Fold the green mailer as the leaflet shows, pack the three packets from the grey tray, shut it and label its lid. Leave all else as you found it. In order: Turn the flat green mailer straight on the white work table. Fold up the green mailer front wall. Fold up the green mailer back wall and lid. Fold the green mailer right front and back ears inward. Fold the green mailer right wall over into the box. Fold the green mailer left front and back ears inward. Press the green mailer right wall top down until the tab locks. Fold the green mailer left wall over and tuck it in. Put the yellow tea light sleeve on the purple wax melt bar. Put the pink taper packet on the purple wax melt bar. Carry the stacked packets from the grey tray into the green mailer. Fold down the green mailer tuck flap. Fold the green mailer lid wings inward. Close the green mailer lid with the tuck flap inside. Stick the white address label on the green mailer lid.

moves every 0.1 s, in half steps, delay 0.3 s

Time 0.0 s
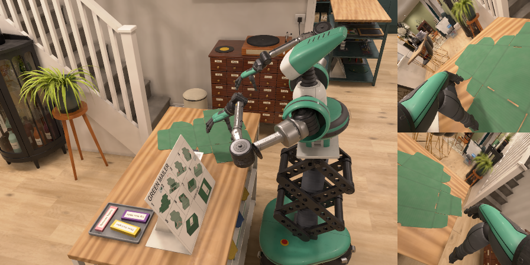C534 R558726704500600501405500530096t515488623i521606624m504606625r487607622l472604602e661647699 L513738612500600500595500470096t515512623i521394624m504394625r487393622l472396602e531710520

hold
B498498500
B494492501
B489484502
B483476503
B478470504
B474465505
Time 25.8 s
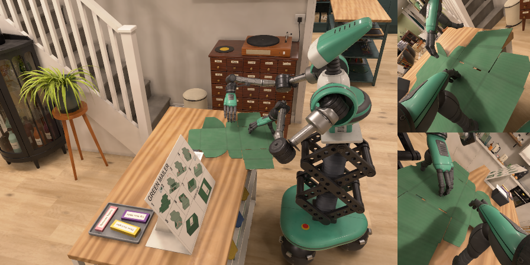C534 R537759681499600500490500400096t515463606i521629607m504631608r487631605l469625583e616726713 L577771647502600499589498454096t515512621i521381615m503378615r487381615l472385594e580733552

R537516499
R535518497
R533520500
R531524498
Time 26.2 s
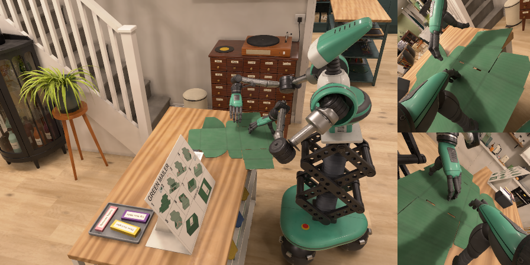C534 R546761681499600500491500400096t515463606i521629607m504631608r487631605l469625583e623730717 L577771647502600499589498454096t515512621i521381615m503378615r487381615l472385594e580733552

R527526500
R517518501
R503504503
R481486504500504500500
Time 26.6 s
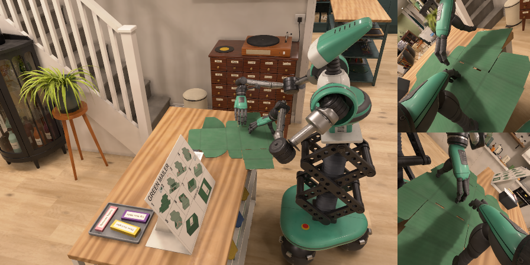C534 R553765681500600500491500400096t515463606i521629607m504631608r487631605l469625583e630734719 L577771647502600499589498454096t515512621i521381615m503378615r487381615l472385594e580733552

R462472506500506500500
R446472509501508499500
R440482512501510499500
R440500512500512500500
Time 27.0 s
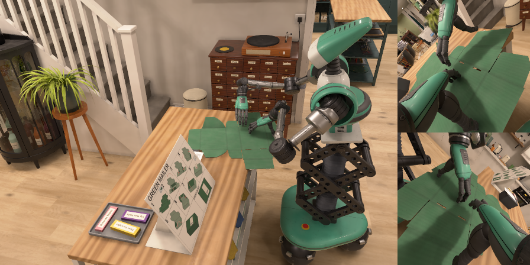C534 R552764681499600500489500401096t515463606i521629607m504631608r487631605l469625583e631734720 L577771647502600499589498454096t515512621i521381615m503378615r487381615l472385594e580733552

R441514516499512501500
R445526535500512500500
R453528555500512500500
R466520575501510501500
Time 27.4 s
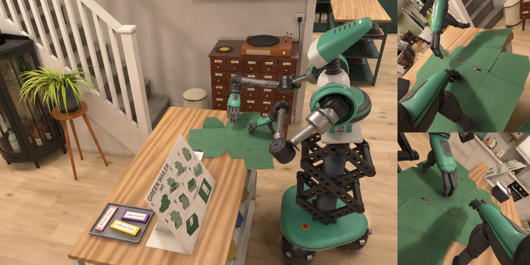C534 R541762683500600500482500402096t515463606i521629607m504631608r487631605l469625583e623730716 L577771647502600499589498454096t515512621i521381615m503378615r487381615l472385594e580733552

R481510586501510501500
R500496591501510501500
R515486587500512500500
R525480586500514500500
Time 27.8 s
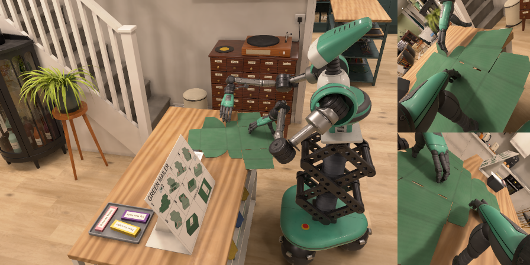C534 R532766695500600500475500403096t515463606i521629607m504631608r487631605l469625583e617726714 L577771647502600499589498454096t516512621i521381615m503378615r487381615l472385594e580733552

R527482579500514500500
R517488550500510500500
R505496520
hold
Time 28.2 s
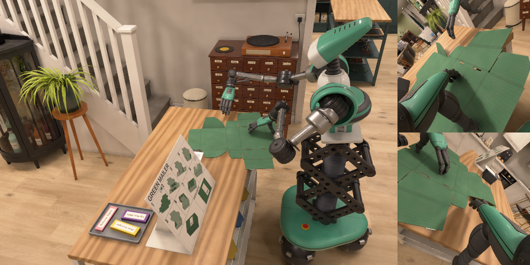C534 R535764710500600500468500405096t515463606i521629607m504631608r487631605l469625583e620723719 L577771647502600499589498454096t515512621i521381615m503378615r487381615l472385594e580733552

hold
hold
hold
hold
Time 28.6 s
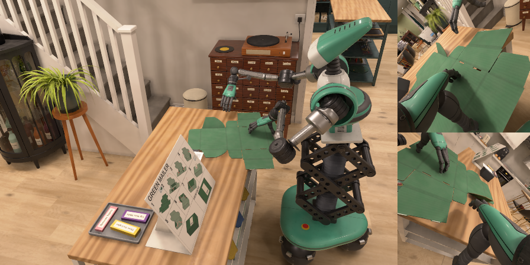C534 R537762717500600500463500407096t515463606i521629607m504631608r487631605l469625583e623723722 L577771647502600499589498454096t516512621i521381615m503378615r487381615l472385594e580733552

R496502501
hold
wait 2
R539512486488502505500e554530523 L497494500495510491500t500493502i500503501m501510505r500502500l500501501
R580518472478506509500 L491470503495520491500t500485503i500506502m501512506r500504502l500502502
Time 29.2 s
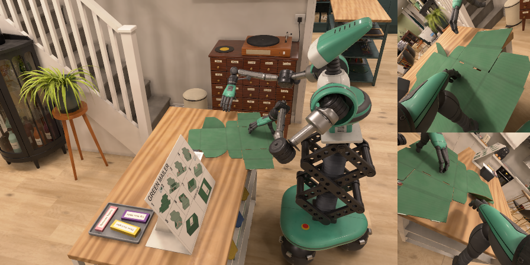C534 R537762717500600500463500407096t515463606i521629607m504631608r487631605l469625583e622722722 L577771647502600499589498454096t515512621i521381615m503378615r487381615l472385594e580733552

R607518463474506510500 L483466499496530493500t500477503i500510503m501514505
R608504457476504509500 L479476489497534497500t500486502i500506502m500506502l500502502
R607498450479502506500 L475490479499538499500t500489501i500505502m500504501r500501501
R602494449481502506500 L475496476499540499500t500526495i500491498m500497501r500503502l500504503
